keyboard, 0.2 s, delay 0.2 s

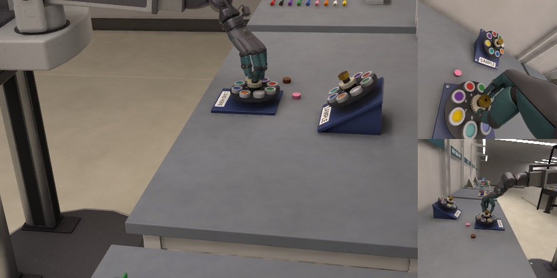R 81 737 1857, -2 100 0, 68 1 -73, 35, tips 15 22 122, 21 72 123, 4 73 123, -12 73 119, -27 72 107. Base. Camera 831, -3 45 89, 100 7 0

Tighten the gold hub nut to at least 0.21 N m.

> q22
